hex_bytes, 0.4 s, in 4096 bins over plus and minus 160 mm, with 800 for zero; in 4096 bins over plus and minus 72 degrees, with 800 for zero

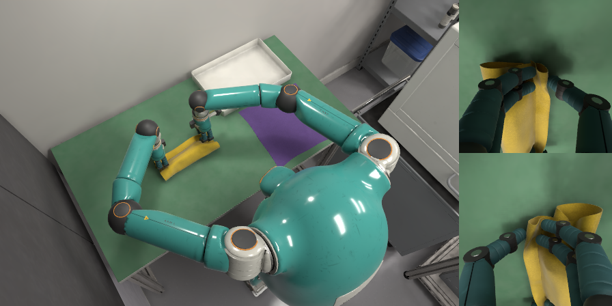R -78 1172 666, 0 100 1, 55 1 -83, 16, tips 0 -21 144, 12 15 146, -12 7 146. L -237 1173 547, 1 100 -1, -56 1 83, 14, tips 0 24 144, 12 -7 146, -12 -7 146. Base. Camera 1201, 2 89 45, 100 -2 0

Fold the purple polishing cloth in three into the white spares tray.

81A8145B380080080092E8007CA80080083E7F98008887F67E97E35B280080080091E8008298038007937EE8007957EE800800800
